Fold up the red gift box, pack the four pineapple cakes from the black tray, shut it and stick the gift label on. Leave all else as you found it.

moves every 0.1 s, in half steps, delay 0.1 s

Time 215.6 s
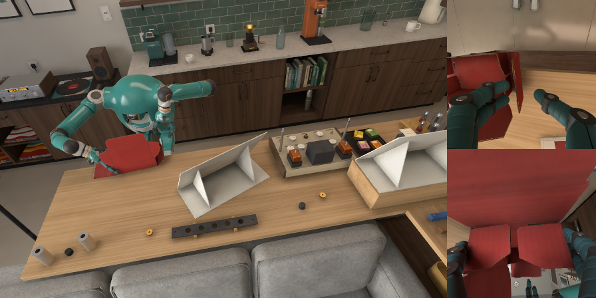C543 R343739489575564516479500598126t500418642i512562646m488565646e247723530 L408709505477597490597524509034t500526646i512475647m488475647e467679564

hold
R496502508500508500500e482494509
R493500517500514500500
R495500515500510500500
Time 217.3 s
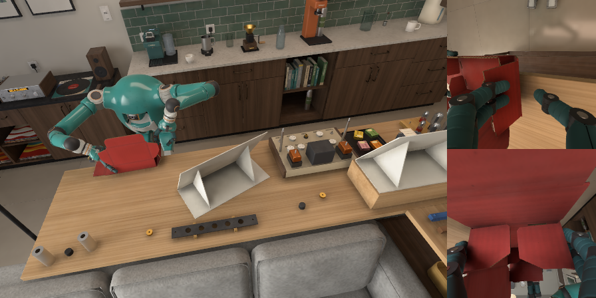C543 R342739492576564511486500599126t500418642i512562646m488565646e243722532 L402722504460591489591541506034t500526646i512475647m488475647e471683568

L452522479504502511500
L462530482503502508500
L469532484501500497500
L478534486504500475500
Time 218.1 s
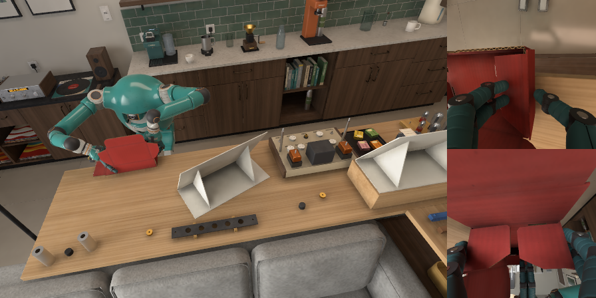C543 R342739492576564511486500599126t500418642i512562646m488565646e243722532 L388733497480598497598521508035t500526646i512474646m488475647e457682548

L502508499501500485500
hold
Li500502500
hold
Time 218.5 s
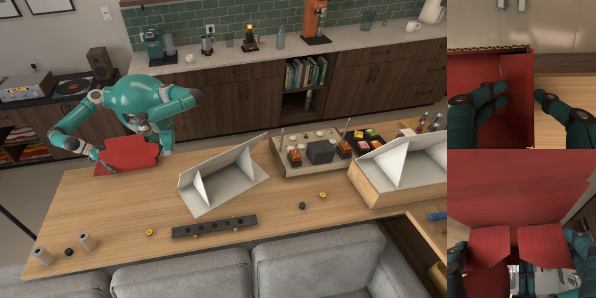C543 R343739492576564511486500599126t500418642i512562646m488565646e243722532 L388735497496600499600504508035t500526646i512474647m488475647e450680542

Lt500499500i500501500m500501500
Lt500495500m500505500
L503502501501500497500
L505502502t500495500i500501500m500500499
L507502502501500496500t500499500m500501500
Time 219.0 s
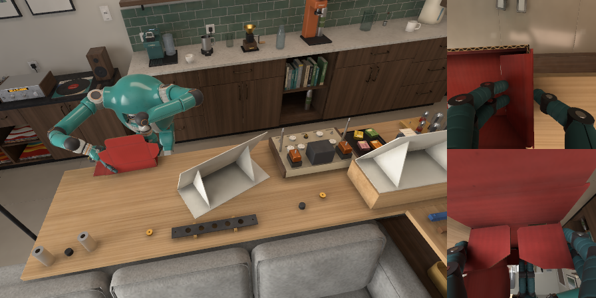C543 R343739492576564511486500599126t500418642i512562646m488565646e243722532 L388735497497600499600503508031t500523646i512474647m488476647e450680542

L507502502501500496500t500495498i500505499m500506498
L505502502
L505500502501500497500
L506500500t500496499i500505499m500505499
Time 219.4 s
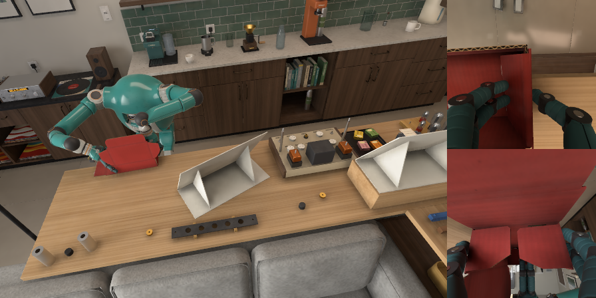C543 R343739492576564511486500599126t500419642i512562646m488564646e243722532 L390736498499600500600501508027t500520645i512475647m488477646e450680542

L504498501498500505500t500495499i500505499m500505499
L504500501497500516500t500494498i500506498m500506499
L504498501495500523500t500493498i500507498m500507499
L504498501496500525500t500493498
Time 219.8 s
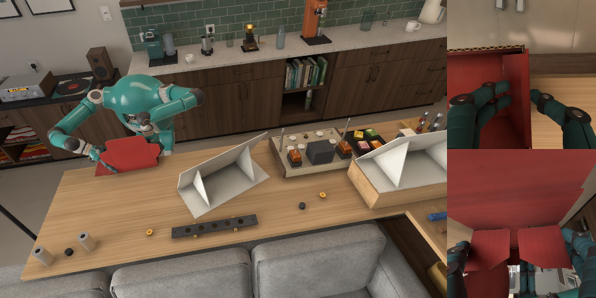C543 R343739492576564511486500599126t500419642i512562646m488564646e243722532 L391736498493600499599507508023t500518644i512477646m488479646e454681546

L504498501497500527500t500492498i500507499m500507498
L504500501494500525500t500492498i500507499m500508498
R500500500 L503500501494500525500t500491497i500508498m500509497
L503498501496500525500t500490497i500509498m500509498
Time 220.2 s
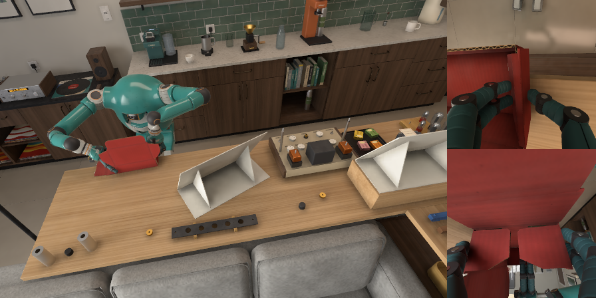C543 R342739491576564511486500599126t500419642i512562646m488564646e242722532 L391735498474597495596526508017t500515644i512480646m488482646e461684553

L503498501496500525500t500489496i500509497m500509497
L503500501496500525500t500489496i500509497m500510497
L500502500500500511500t500488495i500511496m500511496
L497502499502500487500t500488495i500511496m500512496
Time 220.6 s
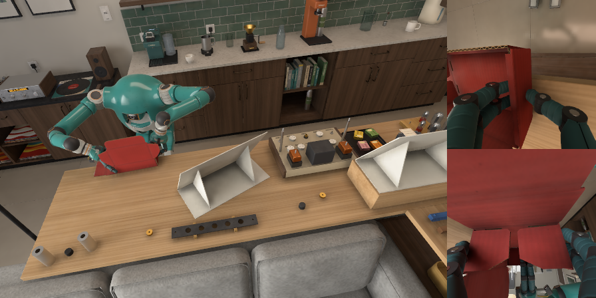C543 R342739491576564511486500599126t500418642i512562646m488565646e242722532 L392735498459591492591542507015t500514644i512481646m488483646e466686557

L496502499505502471500t500487495i500512496
L494502500507502466500i500512496m500512495
L496504499508500463500t500485494i500513496m500513495
L497506499507500461500t500483492
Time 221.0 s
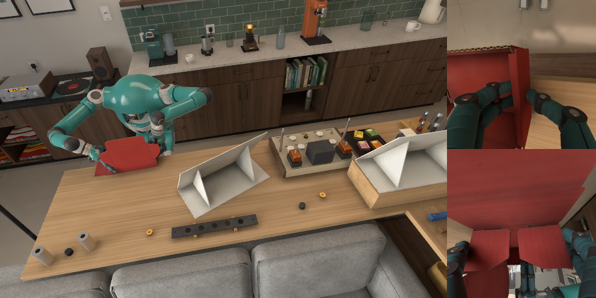C543 R342739492576564511486500599126t500418642i512562646m488565646e242722532 L391735498477597496597523507014t500515644i512482645m488485645e458683549

L497508499507500461500t500481491e447478457
L499510498506500462500
L502510499504500469500t500479489i500512496m500512496
Lt500477489
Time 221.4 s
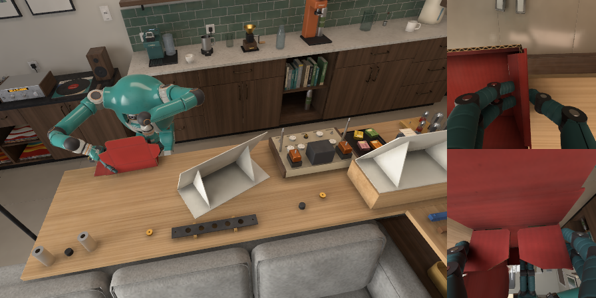C543 R342739492576564510486500599126t500418642i512562646m488565646e242722532 L390735498502600500600498508014t500516645i512484644m488487644e449679541

L506510500t500475488
hold
Lt500475487i500512497
L506510500501500502500
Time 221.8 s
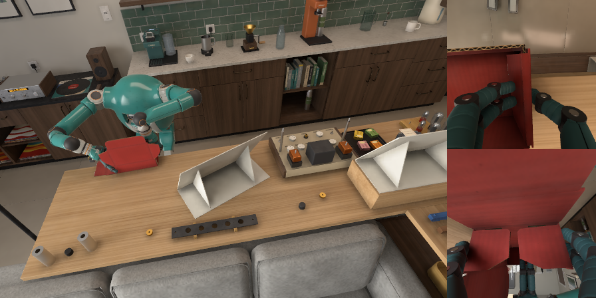C543 R342739492576564510486500599126t500418642i512562646m488565646e243722532 L390735498504600500600496508014t500516646i512484644m488487644e448679541

L509508501498500513500
L509508501497500520500
L506506500495500523500
L506504500496500525500
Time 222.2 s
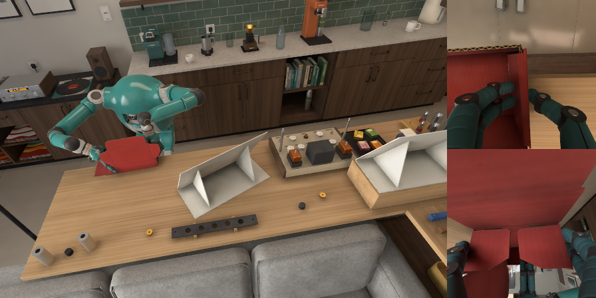C543 R342739492576564510486500599126t500418642i512562646m488565646e242722532 L391735498492600498599508508013t500515645i512483645m488486645e455682546

L504504501495500527500i500514496m500514496
L504502501495500527500
L503502501495500527500i500516494m500516494
L503500501495500527500
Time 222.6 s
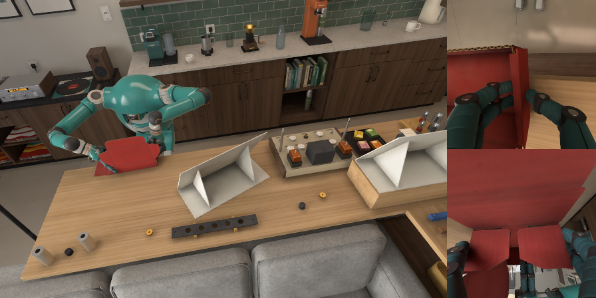C543 R342739491576564510486500599126t500418642i512562646m488565646e242722532 L392735498474596495596526507013t500513644i512482646m488484646e461684552

L501500502495500529500t500480490m500517493
L500500500498500513500
L497500499502500487500
L495500498506500470500
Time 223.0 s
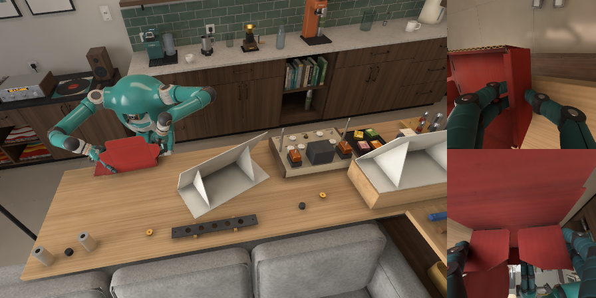C543 R342738491576564510486500599126t500418642i512562646m488565646e242722532 L392735498459591492591542507013t500512643i512481647m488484647e466686558

L493500498506500464500
L496502499506500464500
L497504499508500463500e450476456
L497506499507500461500
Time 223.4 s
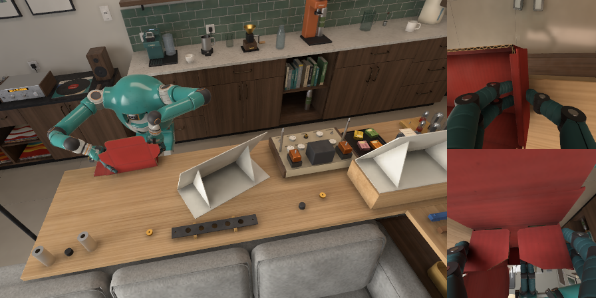C543 R342739492576564510486500599126t500418642i512562646m488565646e242722532 L391735498483599497598517508013t500514644i512482645m488485646e456682547

L497508499507500461500
L502508499505500471500t500477488i500514496m500514495
L504508499502500482500
hold
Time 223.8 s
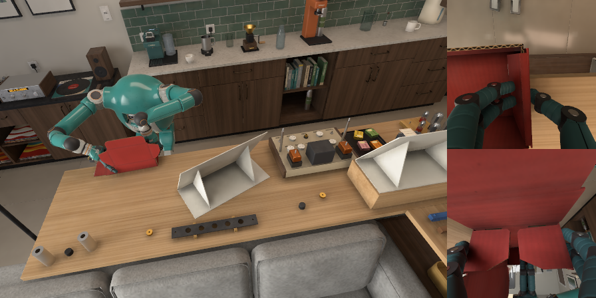C543 R342739492576564510486500599126t500418642i512562646m488565646e242722532 L390735498503600501600497508014t500516646i512484644m488486644e449679541

hold
Rt500502501
Rt500501500i500499500m500499500 L505506502500500500500t500475486i500512497m500513496
Rt500499500i500501500m500501500 L506504504499498504500
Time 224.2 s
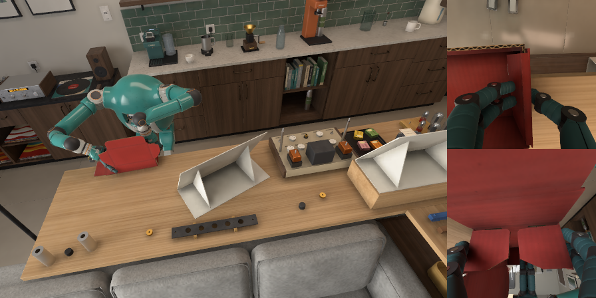C543 R342739492576564510486500599126t500418642i512562646m488565646e242722532 L390735498504600501600495508014t500516646i512484644m488486644e448679541

L506502504498498511500
L505502502496500518500
L505502502495500523500
L505502502495500523500
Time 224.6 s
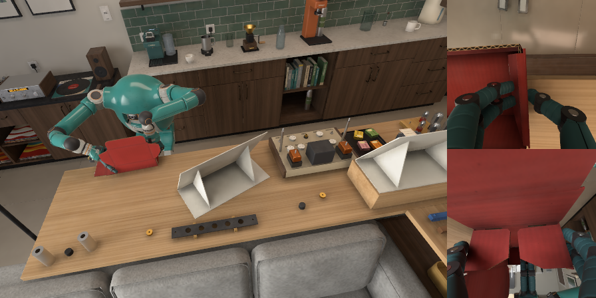C543 R342739492576564511486500599126t500417642i512563646m488566646e243722532 L391735498492600498599508509013t500514645i512483645m488486645e453681545

L504502501496500525500
L504500501496500525500t500478488i500515495m500515494
L504500501494500525500
L504500501494500525500
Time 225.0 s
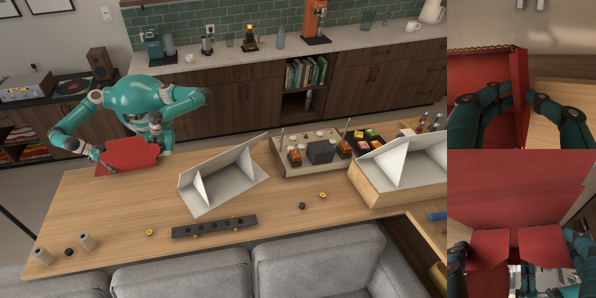C543 R342739492576564511486500599126t500417641i512563646m488566646e242722532 L392735498471596494595529509013t500513644i512482646m488484646e462684553

L504498501495500527500
L503498501496500525500t500481490i500518493m500518493
L502500499497500516500
hold
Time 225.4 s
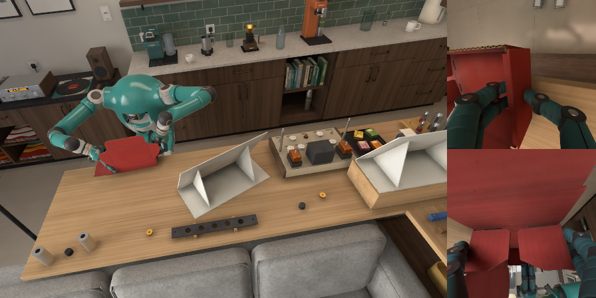C543 R342739492576564511486500599126t500417641i512563646m488566646e242722532 L392735498456590491589544508012t500511642i512481647m488483647e467686559

hold
Lt500483492i500519492m500520491
hold
hold
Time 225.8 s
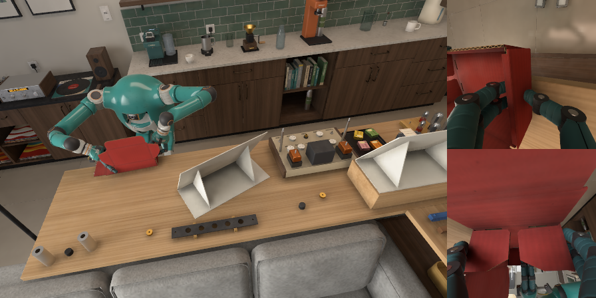C543 R342739492576564511486500599126t500417641i512563646m488566646e242722532 L392735498456589491589544508012t500511642i512481647m488483647e467687559

L498498501
Rt500501500 L499498503
L499500503
hold
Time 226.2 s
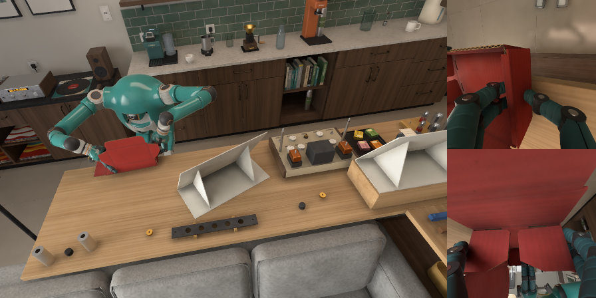C543 R342739492576564511486500599126t500417641i512563646m488566646e242722532 L392735499456589491589544508012t500511643i512481647m488484647e467686559

hold
hold
L494498502502502489500t500491497i500510497m500510497
Rt500501501 L490498501504500475500t500499500i500500501m500500501
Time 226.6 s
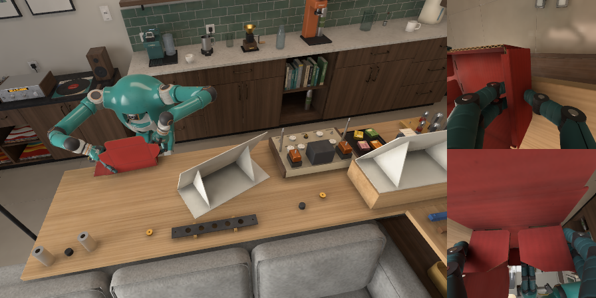C543 R342739492576564511486500599126t500417641i512564646m488566646e243722532 L392735499457590491590544508011t500511643i512481646m488484647e467687559

L485498501506500468500t500501500i500498500m500498500
L486496503508500468500t500502499i500497500m500497500
Rm500498501 L486496503508500468500t500502499i500496499m500495499
L488500502505500466500t500501499i500496500e451476458
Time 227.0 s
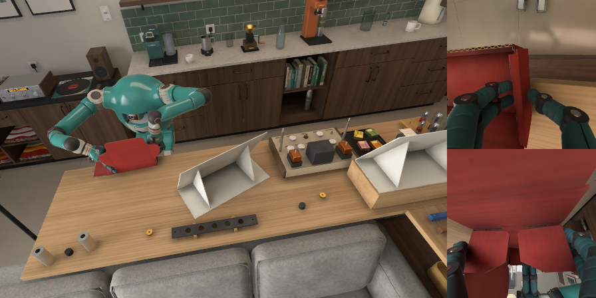C543 R342739491576564511486500599126t500416641i512564646m488567646e242722532 L390735499478598496597522509020t500517644i512479647m488482647e460684551

L490504501505500466500i500497500m500497500
Rt500502501m500497501 L494508500505498466500t500497498i500498500m500498500
L496514499508500468500m500498500
L495514498506500470500t500496498
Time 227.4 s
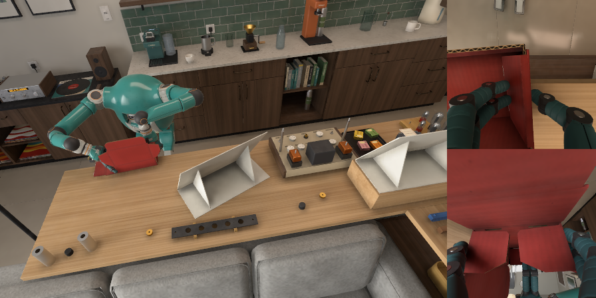C543 R342739492576564511486501599126t500416641i512564646m488567646e243722532 L388736500505600501599495510026t500519643i512475647m488478647e448680541

Rm500497501 L497510499503500480500t500495498
Rt500503501
Rm500496501 L500504500t500501502i500502500m500502500
Lt500499501i500505499m500504499
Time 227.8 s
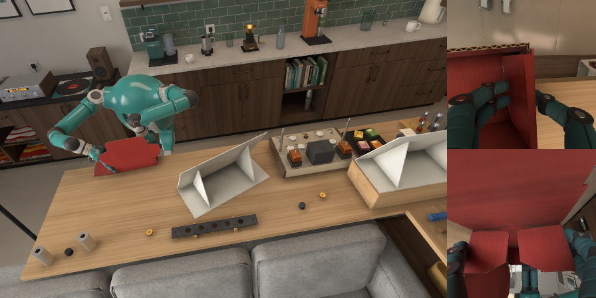C543 R342739492576564511486501599126t500417641i512564646m488567646e242722532 L388737500514599503599486510026t500519643i512475647m488477646e444679538

Rt500514506i500495501m500494501 Lt500495499i500508498m500508498
Rt500523509i500487502m500487503 L502504499t500486494i500512496m500512496
Rt500531509i500480502m500480503 L506504500t500479491i500515495m500515495
Rt500529508i500478502m500478503 L506502500t500480491m500512496
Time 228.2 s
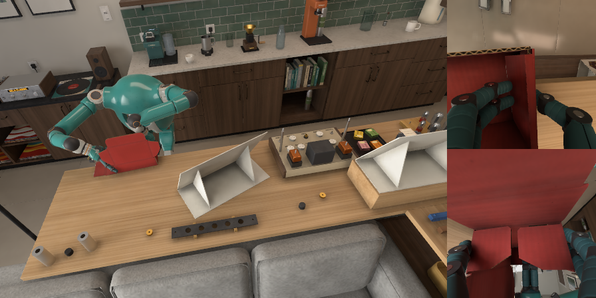C543 R342739491576564510486501599121t500424645i512562646m488563647e242722532 L389737500514599503599486510019t500517643i512480645m488483645e444679538

Ri500477502 L506500498t500480491i500514496m500514496
Rt500525506m500480502 L506500498i500515495m500514495
Ri500479502m500481502 L508502497t500481491m500515495
Rm500482502 L506502500t500481491i500515495
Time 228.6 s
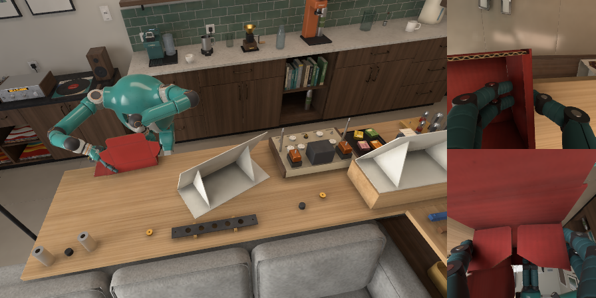C543 R342739491576564510487500599121t500423644i512561647m488562647e242722532 L390737499513599503599487510015t500514643i512481645m488484645e445679539

Rt500524507i500480502m500483502
Rt500523506i500481502m500484502 Li500516495m500515495
Rt500521506i500482502m500485502
Ri500483502m500486502 Lt500483492
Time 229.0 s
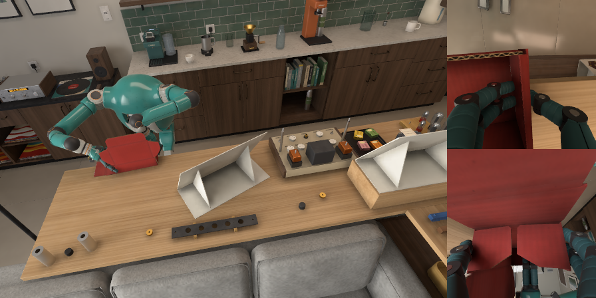C543 R342739491576564510487500599121t500423644i512561647m488562647e242722532 L391738500514599503599486510005t500510641i512487644m488489644e445680539

Rt500520506 Lt500484493i500511497
Rt500514505i500488502m500490502 Lm500511496
Rt500505502i500496501m500497501 Lt500484492i500512496
Rt500499500i500501500m500501500 Lt500483491i500513495m500512495
L497502499501500497500
L497504499502500493500
Rt500507503m500501500 L497506499501500491500
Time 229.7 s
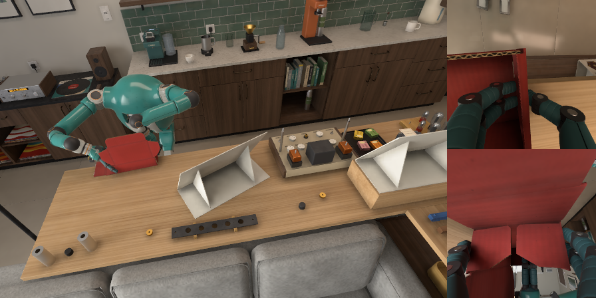C543 R342739492576564510486500599126t500420643i512562647m488564647e242722532 L391738499516599503598484510005t500510642i512486645m488489644e444679538

Rt500510504i500497500m500498500 L497508499501500491500
Rt500513505i500494501m500495501 L497510499502500493500
Rt500512504i500492501m500493501 L497510499502502493500
Rt500511504
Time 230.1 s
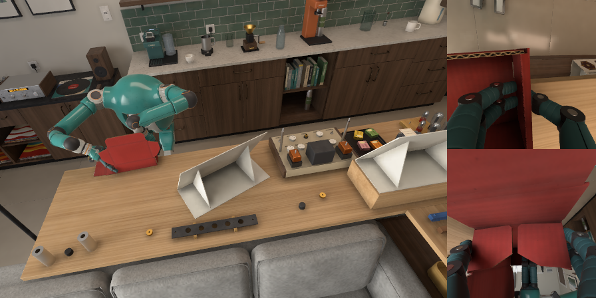C543 R342739491576564510486500599123t500423644i512563647m488564647e242722532 L390738499520598504597479510005t500510642i512487644m488490644e442679537

Rt500509503 L497510499501500497500
Ri500494501m500494501
Rt500508503i500495501m500496501 Lt500481490i500512496m500511496
Rt500506503i500497501m500497501
Rt500502501i500499500m500499500
Rt500499500i500501500m500501500
L498512501501500497500
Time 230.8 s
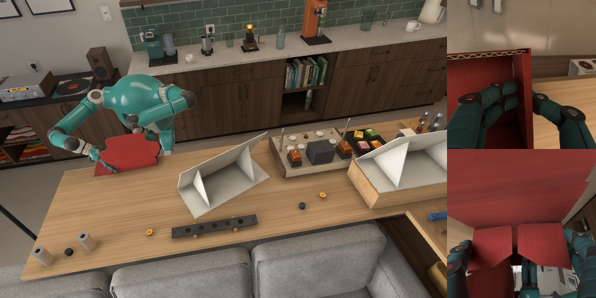C543 R342739492576564510486500599125t500422644i512563646m488565647e242722532 L390738499522598504597478510005t500510642i512487644m488490644e441679536

L497512503501498496500
hold
hold
L499506503501502508500t500485493i500508498m500508498
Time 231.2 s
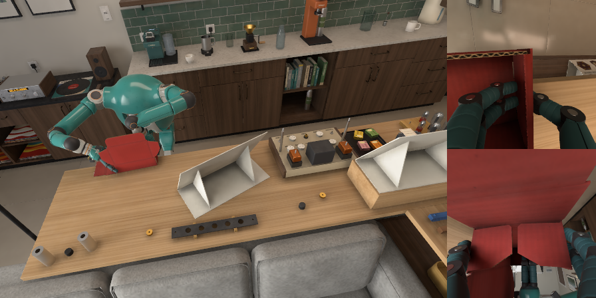C543 R342739492576564510486500599126t500421644i512564646m488565647e242722532 L390738500523597504597476511005t500510642i512487644m488490644e440679536

L499498503498502518500t500495498i500503499m500503499
Rt500502501 L501496502496500525500t500501500i500499500m500499500
L501492502496500525500t500502500
L501478502496500518500m500499499
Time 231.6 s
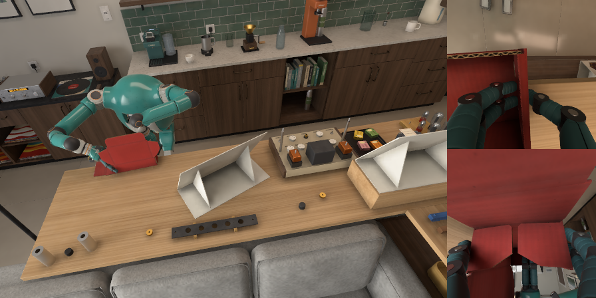C543 R342739492576564511486500599126t500421644i512564646m488565647e242722532 L390737500510599502599490511008t500512643i512486645m488488645e446680539

L503464501497500510500
L502456499499500504500
Rt500502501 L502456499499500504500t500499499
L502456499499500504500
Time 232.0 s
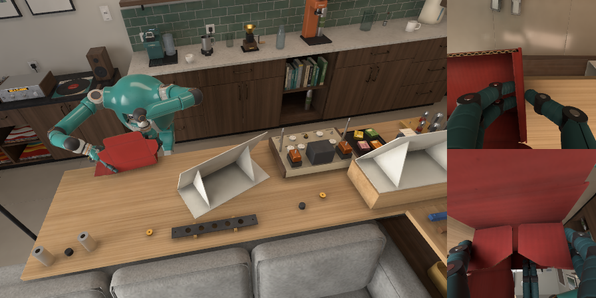C543 R342739492576564511486500599126t500421644i512565646m488566647e243722532 L390728500502600500599498511009t500513643i512485645m488488644e450678543

L502460499499500504500
L500474500t500501501m500498501
Lt500504502i500498501m500496502
Ri500498501m500499501 L500500500t500505502i500497501m500496502
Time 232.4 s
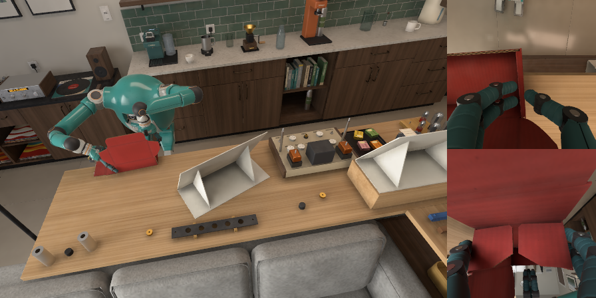C543 R342739492576564511486500599126t500422644i512565646m488566647e243722532 L390723500500600500599500511011t500514643i512486645m488486645e450676544

Lt500505502m500496502
Rm500498501 Li500498501
Ri500498500m500498500 Lt500502501
Rt500499499i500501500m500501500 L499500503t500497501i500503501m500504500
Rt500498499m500501500 L498500507500498500500m500505500e502492506
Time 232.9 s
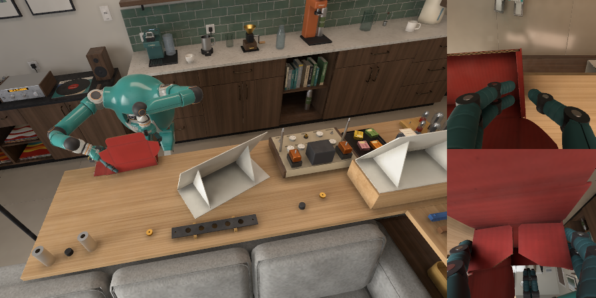C543 R342739492576564511486500599126t500422644i512564647m488566647e243722532 L391723500500600500599500511018t500518645i512483646m488483647e450676544

L499500509500496500500t500495500i500505500m500505500
L499502504t500495500i500505500m500505500
L500504500t500495500i500505500m500505500
L500506500t500495500i500505500m500505500
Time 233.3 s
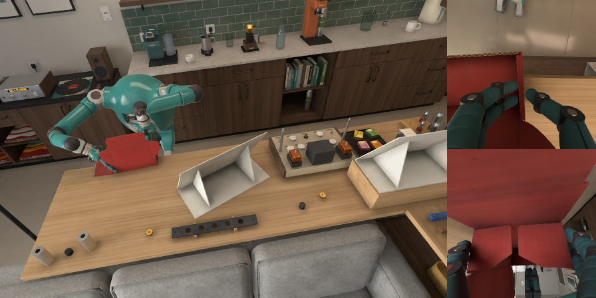C543 R342739492576564511486500599126t500420643i512566647m488567647e243722532 L390723501500600500599500513007t500513646i512488647m488489647e450675545

L500508500t500495500i500505500m500505500
L500510500t500495500i500505500m500505500
L500512500t500497499i500502499m500502499
Rm500501500 L500514500t500490495i500508496m500508496
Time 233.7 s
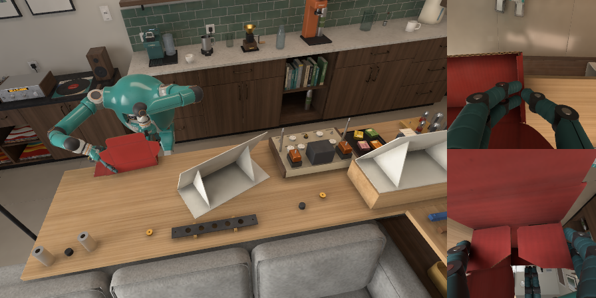C543 R342739492576564511486500599126t500419643i512566647m488567647e243722532 L390724501500600500599500513000t500507646i512493647m488494647e450676544

L500512500t500482490i500514493m500514493
L502512499t500478487i500518492m500518491
Rm500499500 L503514501t500484491i500514494m500513494
Lt500488494i500510496m500510496
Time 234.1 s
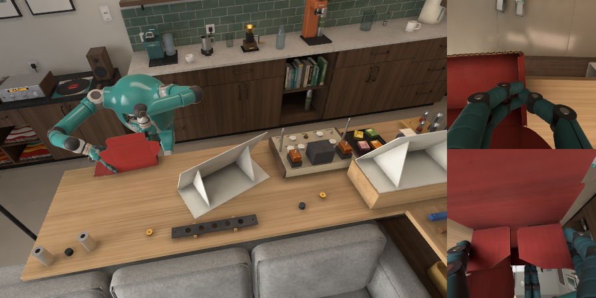C543 R342739492576564511486501599126t500419643i512566647m488569647e243722532 L390726501500600500599500513000t500504644i512496645m488497645e450677544

Rm500498500
Lt500489494i500511496m500509496
hold
Rt500501501 Lt500487493i500512495m500510495
hold
Rt500502501 Lt500486492i500513494m500512494
Rt500502500
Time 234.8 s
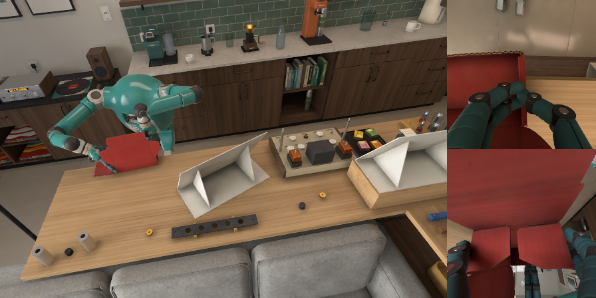C543 R342739492576564510486501599126t500419643i512566647m488567647e242722532 L390726501500600499599500513000t500502643i512496645m488498645e451677544

R503502497 Lt500484491i500514493m500513493
hold
Rm500498501 Lt500483490i500515493m500514493
Lt500482489i500516492
Lt500481489m500515492
L504512499
L502504499
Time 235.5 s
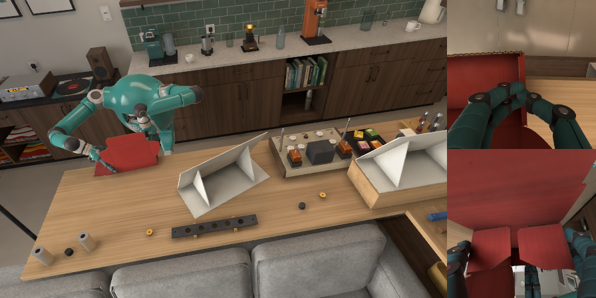C543 R342739492576564511486501599126t500420643i512566647m488568647e243722532 L390726501500600499599500513000t500502643i512496645m488498645e451677544

Rm500497501 L504494499
Rt500500501 L507488489i500517492
L508486480
L505492483i500515492
